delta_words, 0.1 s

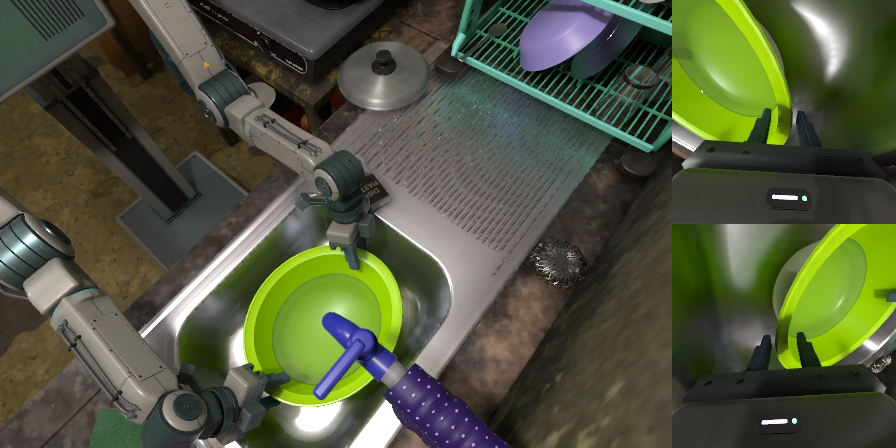R -168 750 27, 48 84 24, 42 -47 78, 36. L -16 755 282, 12 92 -37, 35 30 88, 36. Camera 1593, -7 90 43, 100 8 0

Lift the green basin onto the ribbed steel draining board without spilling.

R down 1 tipaway 0 close 36 L down 1 close 36
